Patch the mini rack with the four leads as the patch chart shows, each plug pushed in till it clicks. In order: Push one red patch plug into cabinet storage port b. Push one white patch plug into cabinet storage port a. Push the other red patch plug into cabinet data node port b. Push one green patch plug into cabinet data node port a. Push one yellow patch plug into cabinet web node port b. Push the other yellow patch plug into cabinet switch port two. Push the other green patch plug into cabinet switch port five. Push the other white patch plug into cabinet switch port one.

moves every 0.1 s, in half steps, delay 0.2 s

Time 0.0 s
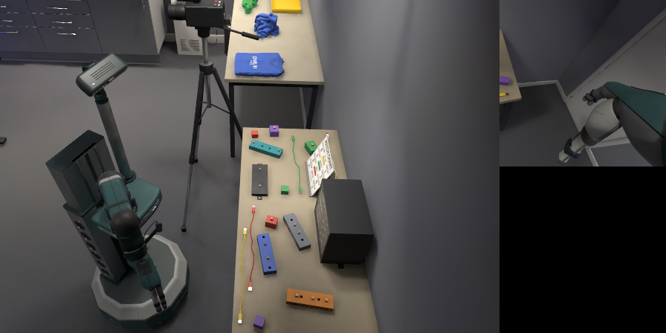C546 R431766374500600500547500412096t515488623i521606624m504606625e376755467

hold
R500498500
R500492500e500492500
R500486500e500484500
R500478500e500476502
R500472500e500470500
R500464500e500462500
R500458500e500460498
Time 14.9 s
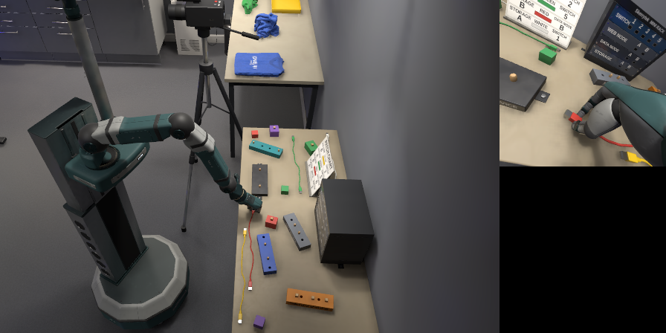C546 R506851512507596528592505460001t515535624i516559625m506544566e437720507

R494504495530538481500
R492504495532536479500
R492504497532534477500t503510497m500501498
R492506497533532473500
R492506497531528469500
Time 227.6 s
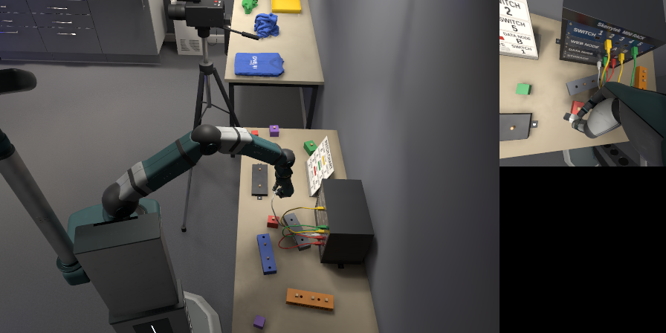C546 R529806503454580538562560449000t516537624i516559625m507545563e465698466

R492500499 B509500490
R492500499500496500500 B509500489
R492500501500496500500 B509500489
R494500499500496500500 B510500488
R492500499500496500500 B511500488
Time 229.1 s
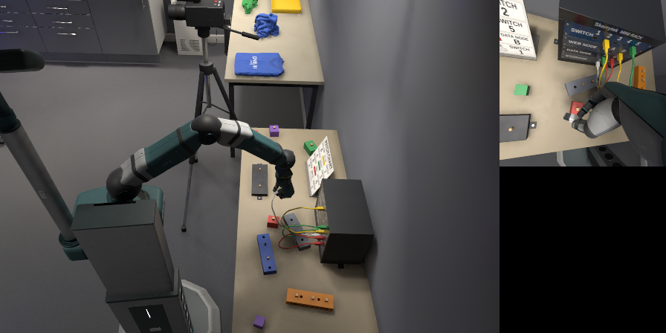C546 R530806503454580539561560449000t516537624i516559625m507545563e465694475

R488498501500494500500 B513500484
R488500501500494500500 B514500484
R490500501500494500500 B514500483
R490500503500494500500 B514500483
R488500501500494500500 B515500483
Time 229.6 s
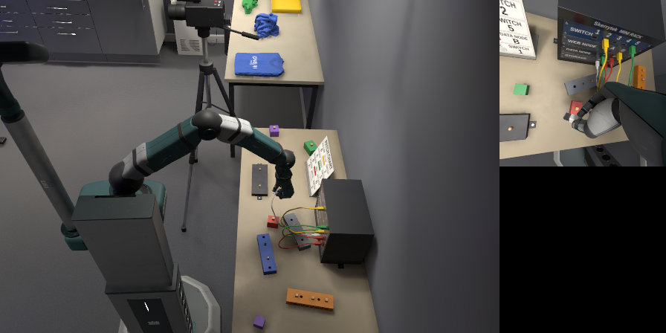C546 R530806502454580539561560448000t516537624i516559625m507545563e465692478

R486500501500492500500 B515500483
R488500503500492500500 B515500483
R488500501500494500500 B515500482
R488498501500494500500 B516500482
R486498501500494500500 B516500481
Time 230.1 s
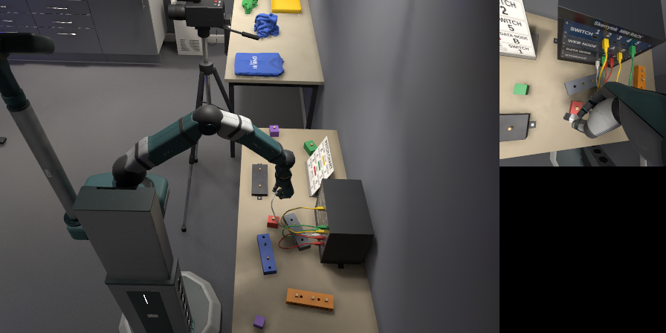C546 R529806502454580539561560449000t516537624i516559625m507545563e466691482

R486500503500492500500 B516500481
R488500501500492500500 B516500481
R486500501500492500500t503528488 B517500481
R486500503500492500500 B517500481
R486500505500494500500 B517500481
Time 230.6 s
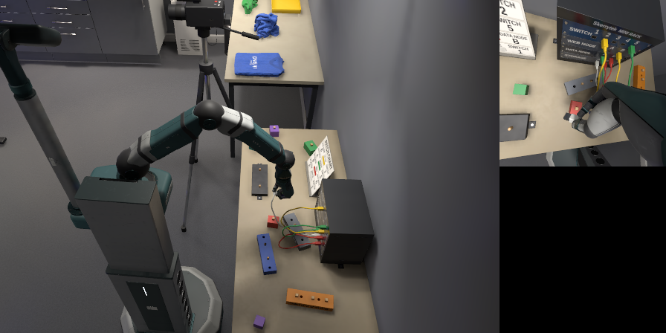C546 R529806502454580539561560448000t516537624i516559625m507545563e466689486

R486500503500494502500 B517500481
R486500501500492502500 B517499480
R486500501500492500500 B517499480
R486500503500492500500 B517499481
R486498505500492500500 B517499482
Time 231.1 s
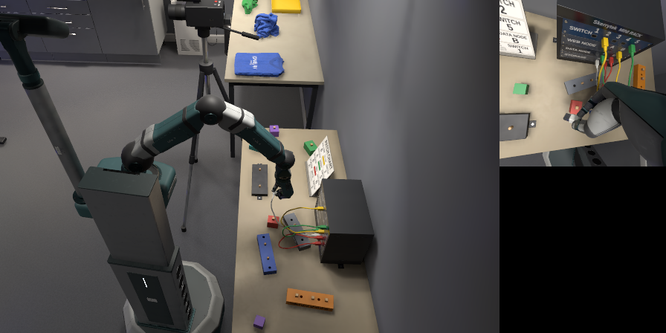C546 R529806501454580539561560448000t515536624i516559625m507545563e468687490

R486498505500492500500 B517499481
R486500505500492500500 B518499481
R486500503500492500500 B518499480
R484500502500492500500 B518499480
R484500502500492500500 B518499481
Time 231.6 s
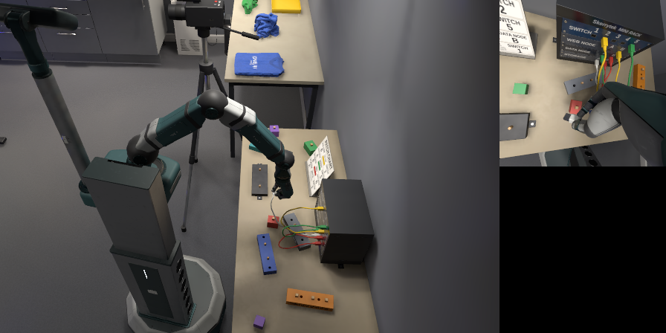C546 R529806502454580539561560448000t515536624i516559625m507545563e469685495

R486500503500490500500t504529486 B518499481
R486500505500492500500 B517499481
R486500503500492500500 B518499480
R484500502500492500500 B518499480
R484500502500492500500 B518499480
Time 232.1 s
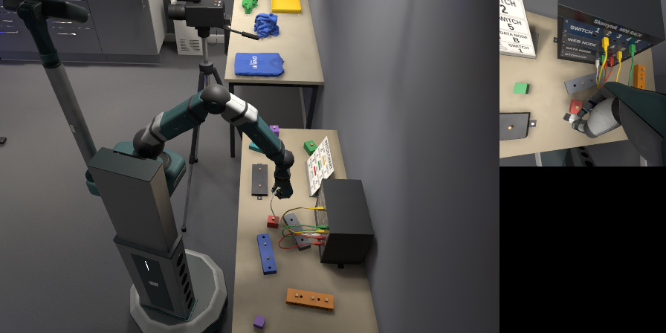C546 R528806502454580539561560448000t515537624i516559625m507545563e471683500

R486498505500492500500 B518499481
R484500502500492500500 B518499481
R484500502500490500500 B518499480
R486500503500492502500 B518499480
R486498503500492500500 B518499481
